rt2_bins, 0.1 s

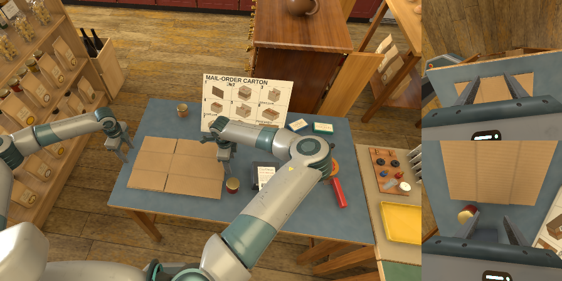R 574 -370 80, -3 -17 -99, 97 -24 1, 70. L 657 107 58, -1 -5 -100, 98 -17 0, 70. Base. Camera 53 -287 1029, 57 0 -82, -2 -100 -2

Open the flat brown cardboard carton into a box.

0 128 128 128 128 128 128 116 128 128 128 128 128 128 115 128 128 128
